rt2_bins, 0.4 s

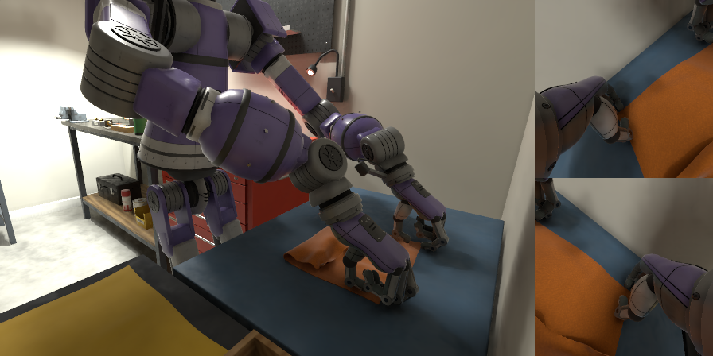R 547 -116 856, 0 -1 -100, 100 6 0, 9, tips 17 30 106, 18 64 108, 7 44 74, -10 40 66. L 553 96 856, 0 0 -100, -99 12 0, 10, tips 17 -29 106, 18 -64 108, 7 -44 75, -10 -41 66. Base. Camera 657 -509 1156, -61 74 -28, 77 64 1

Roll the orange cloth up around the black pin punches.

0 128 127 127 128 128 128 248 128 130 128 129 123 128 128 128 128 128 128 128 128 128 127 128 128 128 246 128 126 128 128 133 128 128 128 128 128 128 128 128 128 128
